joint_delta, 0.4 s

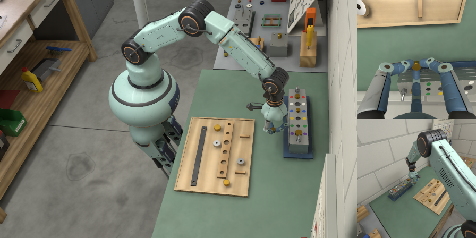R joints 20 47 78 1 52 -80, 559 -207 85, -1 -1 -100, 51 86 -1, 14, tips 0 -15 146, 14 8 146, -12 7 146. Torso joints 318. Base. Camera 614 -1221 1270, -27 63 -72, 96 23 -16

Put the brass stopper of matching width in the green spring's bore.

R452593277494624585486t500511495i485492491m515492491 B500500500
